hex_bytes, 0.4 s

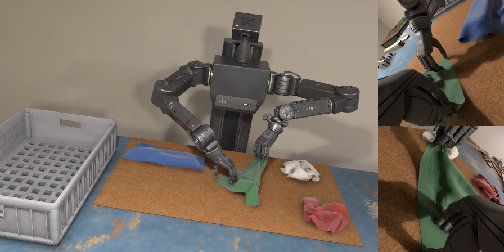R 216 793 1284, 0 100 0, 100 0 -8, 36, tips 13 15 104, 18 64 105, 3 64 105, -10 64 102, -24 66 92. L 367 735 1384, 0 100 0, 73 0 69, 0, tips 16 -39 103, 19 -50 105, 5 -39 106, -10 -38 102, -23 -40 92. Base. Camera 807, 4 41 91, 99 -10 0

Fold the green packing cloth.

8048008108008008009D17F982A7FF8007D97F97FE7D07FC8007CB80080D7D8800800800800800800800FFF800800800800800800800800800800800800800800800800800800
